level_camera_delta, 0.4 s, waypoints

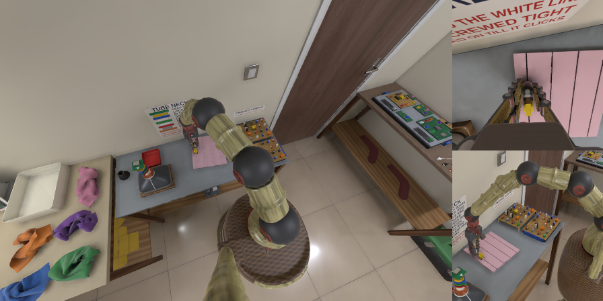R -228 959 579, 0 100 0, 98 0 18, 23. Camera 1001, 0 88 48, 100 0 0

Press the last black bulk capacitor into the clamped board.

R512444499500509500477
